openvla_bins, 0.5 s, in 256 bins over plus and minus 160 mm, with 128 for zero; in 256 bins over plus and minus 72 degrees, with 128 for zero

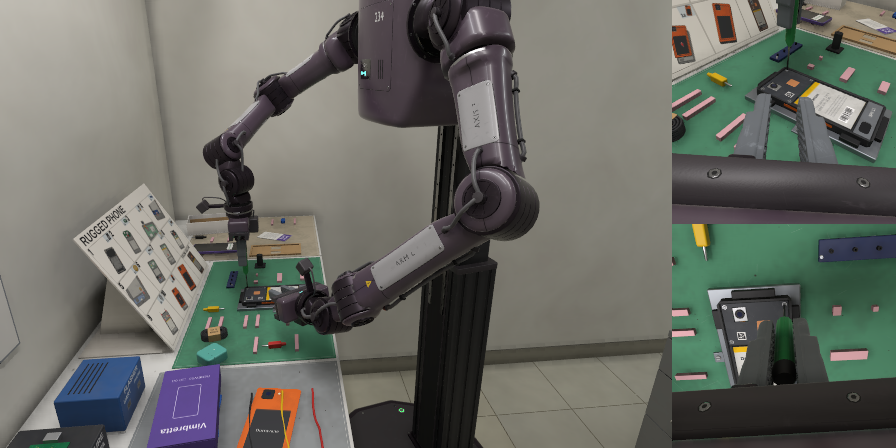R -239 91 1111, 0 94 34, -13 -34 93, 14. L -127 154 968, -58 -7 81, 80 -21 56, 20. Base. Camera 562, 0 -94 -34

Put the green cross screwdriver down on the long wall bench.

129 118 123 128 125 127 0 128 128 128 128 128 128 46 128 128 128
